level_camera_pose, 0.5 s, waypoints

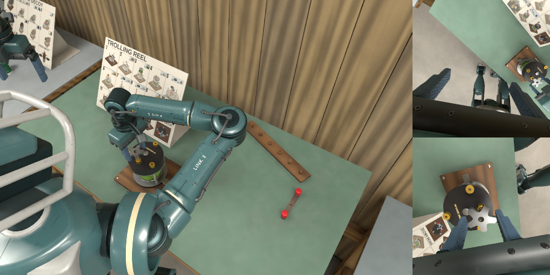R -249 799 623, 1 100 0, -59 0 -81, 52. L -536 575 724, 0 100 -1, 99 0 -11, 110. Base. Camera 990, -2 77 64, 100 3 0
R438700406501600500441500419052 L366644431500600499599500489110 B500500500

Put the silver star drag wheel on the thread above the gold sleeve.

R438706406500600500441500419042
